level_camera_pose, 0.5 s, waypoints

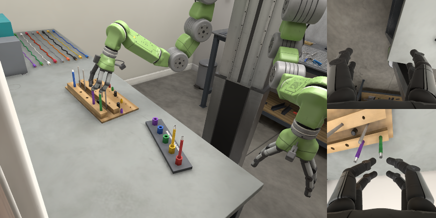R -253 505 925, -36 91 -21, 50 0 -87, 22, tips 18 -19 147, 18 19 147, -18 19 147, -18 -19 146. L 378 494 469, 0 100 0, -76 0 65, 126, tips 18 74 147, 18 -74 147, -18 -74 147, -18 74 147. Base. Camera 670, 4 54 84, 100 -8 0
R437626481464591479550500413022t500500500i500500500m500500500r500500500 L595623367500600500424500565126t500500500i500500500m500500500r500500500 B500500500

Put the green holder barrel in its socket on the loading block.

R437634481464591478552500414014t500506500i500495500m500495500r500504500
